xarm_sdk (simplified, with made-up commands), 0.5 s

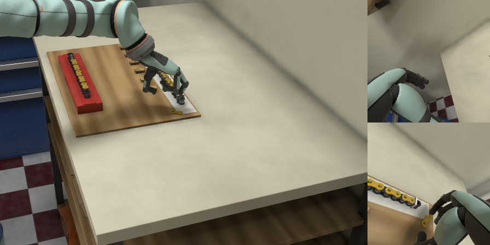R 450 -645 870, 0 3 -100, 65 -76 -2, 22, tips 14 15 91, 14 63 92, 5 36 62. L 465 -56 1175, 0 0 -100, -100 0 0, 81, tips 13 10 103, 18 -89 104, 3 -90 105. Camera -212 -1378 1426, 59 60 -54, 73 -69 4
right.set_servo_cartesian([450.2, -645.2, 869.7, -178.9, -0.9, 40.6])
right.set_gripper_position(233)
right.move_thumb(13.9, 15.2, 91.0)
right.move_index(14.1, 63.4, 91.8)
right.move_middle(5.0, 36.4, 62.1)
left.set_servo_cartesian([465.5, -56.0, 1174.9, 179.9, 0.1, -90.0])
left.set_gripper_position(850)
left.move_thumb(12.7, 10.3, 103.3)
left.move_index(17.8, -89.0, 104.3)
left.move_middle(3.4, -89.5, 105.3)

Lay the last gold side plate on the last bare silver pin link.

right.set_servo_cartesian([459.1, -678.5, 846.7, -179.9, 0.0, 37.1])
right.set_gripper_position(235)
right.move_thumb(13.9, 15.0, 90.9)
right.move_middle(5.6, 36.4, 62.3)
left.set_servo_cartesian([465.5, -55.7, 1175.0, 179.9, 0.0, -90.0])
